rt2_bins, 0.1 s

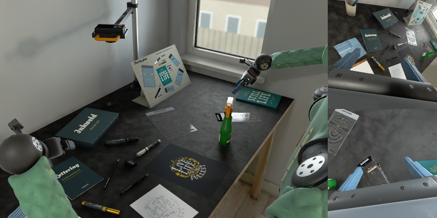R 537 -625 157, 57 6 -82, 11 -99 0, 110. L 772 466 346, 41 -67 -62, -68 -68 28, 110. Base. Camera 174 901 882, 41 -76 -50, -88 -48 1

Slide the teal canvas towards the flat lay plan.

0 115 114 130 128 126 122 0 128 128 128 128 128 128 0 128 128 128
